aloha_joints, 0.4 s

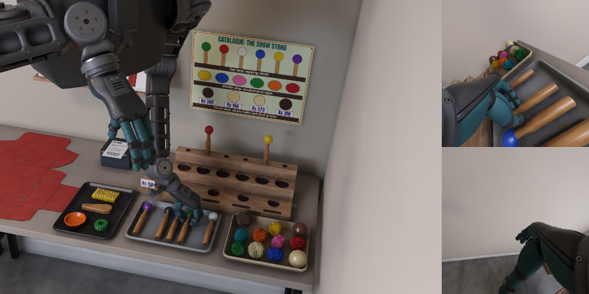R joints 94 68 -76 139 -110 89 -110, 422 -201 668, 0 0 -100, 100 0 0, 96, tips 15 -12 123, 21 106 124, 4 106 125, -13 107 122. L joints -43 12 -23 80 109 45 -65, 75 250 24, -5 7 -100, -81 -59 0, 18, tips 15 -30 124, 24 -63 125, 6 -64 125, -10 -40 66. Torso joints 660. Base. Camera 1092 -641 1170, -60 60 -53, 68 73 7
[-0.747, 0.202, -0.410, 1.392, 1.910, 0.779, -1.138, 0.19, 0.015, -0.030, 0.124, 0.024, -0.063, 0.125, 0.006, -0.064, 0.125, -0.010, -0.040, 0.066, 1.640, 1.180, -1.320, 2.433, -1.926, 1.546, -1.911, 1.00, 0.015, -0.012, 0.123, 0.021, 0.106, 0.124, 0.004, 0.106, 0.125, -0.013, 0.107, 0.122, 0.660, 0.000, 0.000, 0.000]

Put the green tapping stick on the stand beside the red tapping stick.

[-0.738, 0.200, -0.411, 1.375, 1.905, 0.775, -1.129, 0.17, 0.015, -0.032, 0.124, 0.023, -0.062, 0.125, 0.005, -0.062, 0.125, -0.010, -0.040, 0.067, 1.640, 1.180, -1.320, 2.433, -1.925, 1.546, -1.912, 1.00, 0.015, -0.012, 0.123, 0.021, 0.106, 0.124, 0.004, 0.106, 0.125, -0.013, 0.107, 0.122, 0.660, 0.000, 0.000, 0.000]
